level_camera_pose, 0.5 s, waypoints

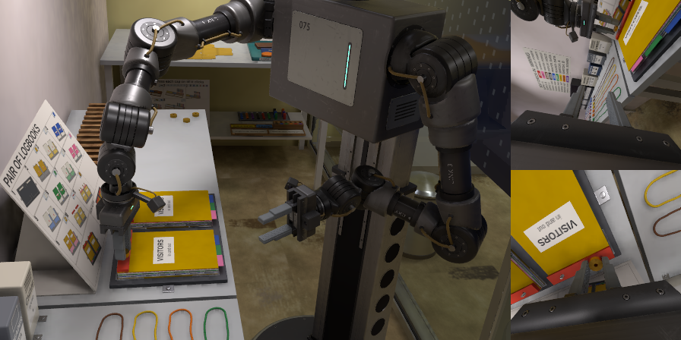R -244 704 980, 0 100 1, -12 1 -99, 24. L 52 647 995, -82 10 -57, 8 100 5, 40. Base. Camera 1616, 2 46 89, 100 -5 0
R439676495500600501488501401024 L513662499418510443508600505040 B500500500

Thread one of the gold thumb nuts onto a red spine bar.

R439678495500600500488500401012
